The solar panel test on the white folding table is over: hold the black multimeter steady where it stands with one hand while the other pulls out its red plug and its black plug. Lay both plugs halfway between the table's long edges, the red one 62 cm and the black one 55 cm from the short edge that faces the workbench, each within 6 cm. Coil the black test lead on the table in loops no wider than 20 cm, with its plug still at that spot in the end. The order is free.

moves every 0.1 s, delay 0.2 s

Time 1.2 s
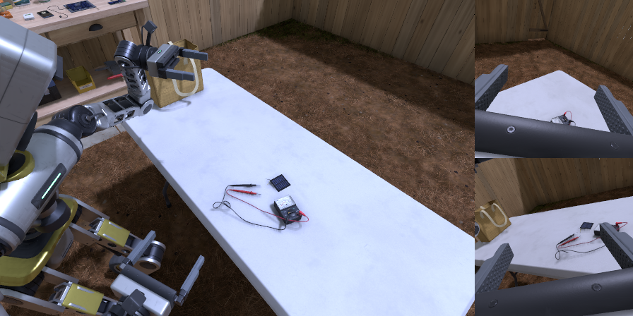C546 R466633315541507591590512458110e393680255 L473589425597507479479498402110e403648469

hold
R500502500 L500502500
R500509500e500509500 L500509500e500509500
R500517500e501518500 L500517500e500517501
R500523500e500523500 L500523500e500523500
R500526500e497523501 L500526500e500528497
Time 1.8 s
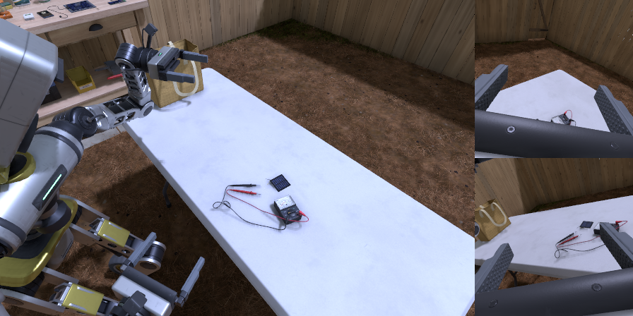C546 R466638315541507591590512458110e393684255 L473593425597507479479498402110e403652468

R500525500e497522501 L500525500e500527497
R500522500e499521500 L500522500e500522499
R500520500e500521500 L500521500e500520501
R500520500e501520500 L500520500e500519501
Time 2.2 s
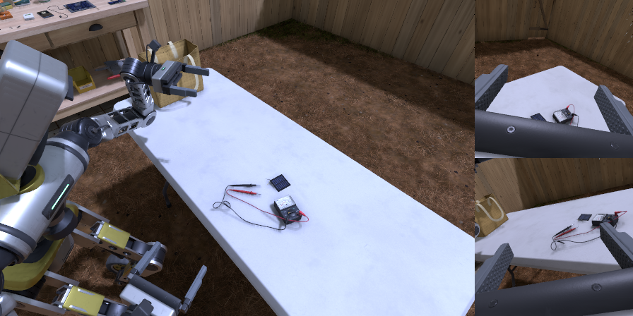C546 R466648315541507591590511458110e392694256 L473604425597507479479498402110e403663468

R500517500e502519499 L500517500e500515502
R500511500e504515498 L500510500e500508504
hold
hold
